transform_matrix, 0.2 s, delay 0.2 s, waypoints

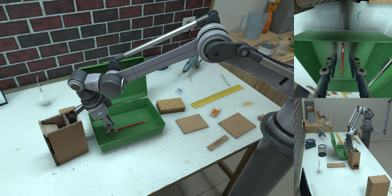R 568 71 35, -25 -21 -95, 66 -75 -1, 30. Camera 299 532 617, 22 -73 -65, -95 -31 3
matrix: 0.709 0.660 -0.249 0.568 0.626 -0.751 -0.208 0.071 -0.324 -0.009 -0.946 0.035; gripper: 0.030

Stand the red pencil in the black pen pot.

matrix: 0.709 0.660 -0.250 0.568 0.626 -0.751 -0.209 0.071 -0.326 -0.009 -0.945 0.027
